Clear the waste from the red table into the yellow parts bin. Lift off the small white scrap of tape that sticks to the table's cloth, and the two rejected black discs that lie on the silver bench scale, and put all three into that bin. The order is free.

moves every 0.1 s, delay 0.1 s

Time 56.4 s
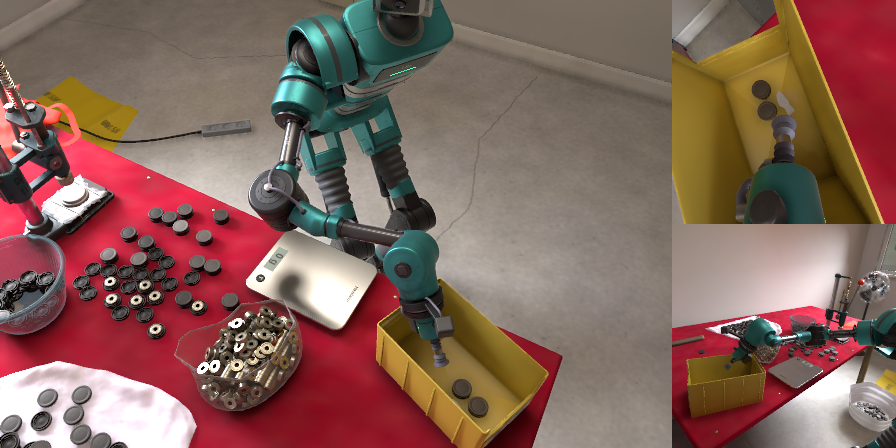C549 R541709355531578446413500450040e474690425

R492469514494500497500
R490469517495500497500
R488471522496500497500
R485474527
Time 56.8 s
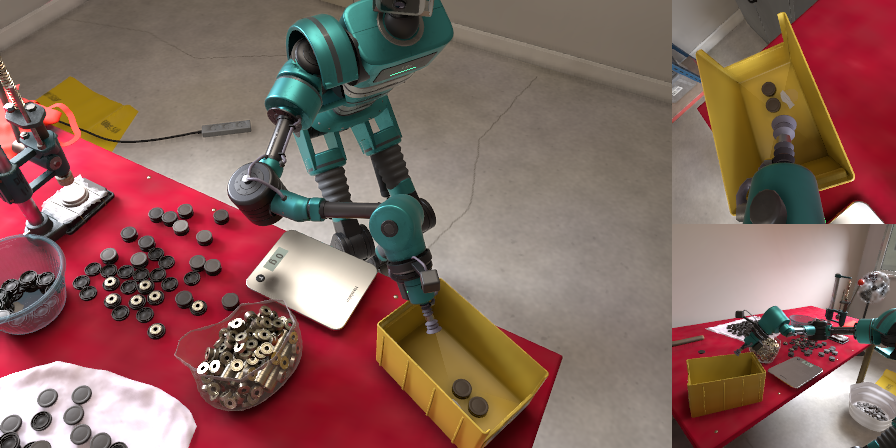C549 R536693364535571438413500451040e462687427

R482477532499500499500
R479480535500500500500
R479485536
R484490528502500501500
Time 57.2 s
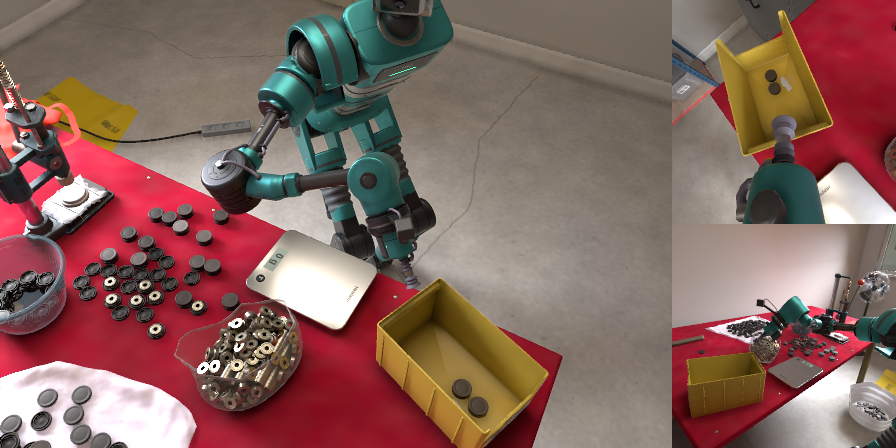C549 R529685377535570438413500451040e453683430

R490494518
R496498508
hold
R500500500
